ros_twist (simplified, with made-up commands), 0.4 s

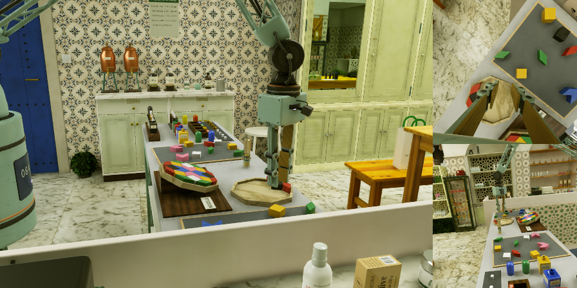R 850 -182 845, 0 1 -100, -87 -50 -1, 38. Camera 449 -1046 1204, 23 93 -27, 97 -24 1

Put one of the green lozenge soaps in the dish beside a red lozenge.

twist: {linear: {x: -0.069, y: -0.212, z: -0.001}, angular: {x: 0.00, y: -0.02, z: 0.28}}
gripper: {position: 0.038}
